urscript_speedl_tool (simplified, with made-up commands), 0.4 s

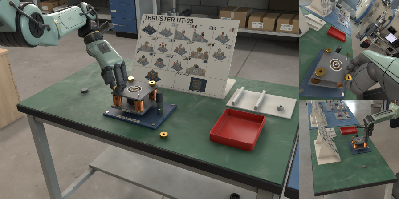R -141 455 954, 1 100 1, 64 0 -77, 15, tips 20 39 148, 31 73 150, 8 75 150, -14 51 67. Base. Camera 565, -2 47 88, 100 5 0

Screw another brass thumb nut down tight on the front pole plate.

speedl(in_tool([0.001, 0.001, -0.001, -0.01, -0.02, 0.97]), a=5)
rq_move(254)
set_thumb([0.000, 0.000, 0.000])
set_index([0.000, 0.000, 0.000])
set_middle([0.000, 0.000, 0.000])
set_ring([0.000, 0.000, 0.000])
set_base([0.000, 0.000, 0.000])
